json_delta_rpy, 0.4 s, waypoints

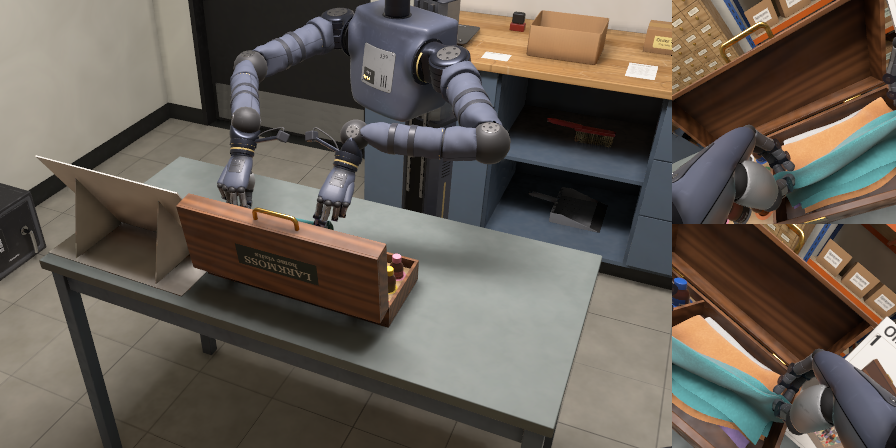R 665 111 930, 0 8 -100, 84 55 4, 2, tips 17 41 123, 23 59 125, 6 57 124, -10 43 56, -22 42 51. L 553 274 931, 13 -13 -98, -84 -55 -4, 1, tips 17 -42 122, 23 -59 125, 6 -58 124, -10 -43 56, -22 -42 51. Base. Camera 1451 1393 1885, -53 -64 -56, -76 65 -1

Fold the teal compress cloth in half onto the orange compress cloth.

{"right": {"position": {"x": 9.9, "y": 5.1, "z": -7.8}, "rotation": {"roll": -0.3, "pitch": 0.1, "yaw": 0.1}, "grip": 0.00, "thumb": {"thumb_x": 0.1, "thumb_y": 15.0, "thumb_z": -6.1}, "index": {"index_x": -1.6, "index_y": -9.2, "index_z": -3.2}, "middle": {"middle_x": 0.0, "middle_y": -6.5, "middle_z": -3.4}, "ring": {"ring_x": -0.1, "ring_y": 0.3, "ring_z": -0.2}, "little": {"little_x": 0.4, "little_y": 0.0, "little_z": 0.0}}, "left": {"position": {"x": 12.3, "y": 6.5, "z": -8.5}, "rotation": {"roll": -0.3, "pitch": 0.2, "yaw": 0.5}, "grip": 0.00, "thumb": {"thumb_x": 0.7, "thumb_y": -11.6, "thumb_z": -4.7}, "index": {"index_x": -1.0, "index_y": 8.5, "index_z": -3.2}, "middle": {"middle_x": -0.7, "middle_y": 6.3, "middle_z": -3.3}, "ring": {"ring_x": -0.2, "ring_y": 0.1, "ring_z": 0.1}, "little": {"little_x": 0.3, "little_y": 0.0, "little_z": -0.1}}, "base": {"forward": 0.0, "left": 0.0, "turn_left": -0.1}}
